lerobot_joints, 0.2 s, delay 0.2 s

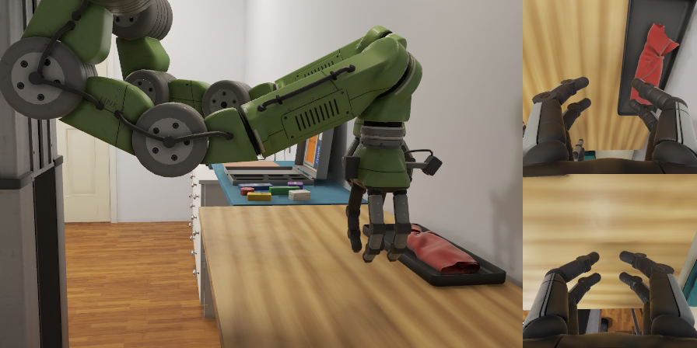R joints 4 -29 82 62 115 154 -159, 447 -224 96, 0 0 -100, -1 -100 0, 28, tips 18 -22 147, 18 22 147, -18 22 147, -18 -23 147. L joints -23 11 62 44 114 153 -41, 544 3 147, 4 0 -100, 100 2 4, 60, tips 18 38 147, 18 -38 146, -18 -38 147, -18 38 146. Torso joints 707. Base. Camera 162 -875 312, 17 97 -16, 99 -17 3
{"right_j1.pos": 4.2, "right_j2.pos": -29.1, "right_j3.pos": 81.7, "right_j4.pos": 62.4, "right_j5.pos": 115.2, "right_j6.pos": 153.6, "right_j7.pos": -158.6, "right_grip.pos": 22, "right_thumb_x.pos": 18.1, "right_thumb_y.pos": -22.2, "right_thumb_z.pos": 146.8, "right_index_x.pos": 18.4, "right_index_y.pos": 21.9, "right_index_z.pos": 146.6, "right_middle_x.pos": -18.4, "right_middle_y.pos": 22.3, "right_middle_z.pos": 146.9, "right_ring_x.pos": -18.4, "right_ring_y.pos": -22.5, "right_ring_z.pos": 146.7, "left_j1.pos": -23.2, "left_j2.pos": 11.0, "left_j3.pos": 62.0, "left_j4.pos": 44.0, "left_j5.pos": 114.4, "left_j6.pos": 153.4, "left_j7.pos": -40.9, "left_grip.pos": 48, "left_thumb_x.pos": 18.3, "left_thumb_y.pos": 38.1, "left_thumb_z.pos": 146.6, "left_index_x.pos": 18.4, "left_index_y.pos": -38.3, "left_index_z.pos": 146.4, "left_middle_x.pos": -18.4, "left_middle_y.pos": -37.7, "left_middle_z.pos": 146.6, "left_ring_x.pos": -18.4, "left_ring_y.pos": 38.0, "left_ring_z.pos": 146.5, "t1.pos": 706.7, "forward.pos": 0.0, "left.pos": 0.0, "turn_left.pos": 0.0}

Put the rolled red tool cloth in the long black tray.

{"done": true}
